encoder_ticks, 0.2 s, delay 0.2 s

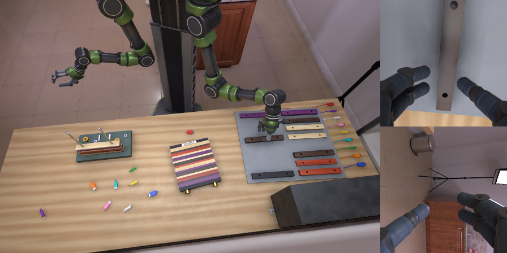R joints 50 -20 135 0 -80 0, 359 -551 968, 62 -74 -26, 17 -20 97, 34, tips 0 -26 146, 12 25 146, -12 25 146. L joints 68 12 113 27 -94 144, 298 635 930, -1 -1 -100, 92 38 -1, 33, tips 0 26 145, 12 -25 146, -12 -25 146. Torso joints 608. Base. Camera 878 431 1923, -45 -15 -88, -32 95 0
2617,1822,3582,2048,1139,2046,34,0,-26,146,12,25,146,-12,25,146,2827,2182,3334,2359,974,3684,33,0,26,145,12,-25,146,-12,-25,146,608,0,0,2048

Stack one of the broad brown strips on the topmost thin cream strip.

2617,1822,3582,2048,1139,2046,34,0,-26,145,12,24,146,-12,24,146,2821,2172,3318,2356,1007,3681,33,0,25,145,12,-25,146,-12,-25,146,608,0,0,2048
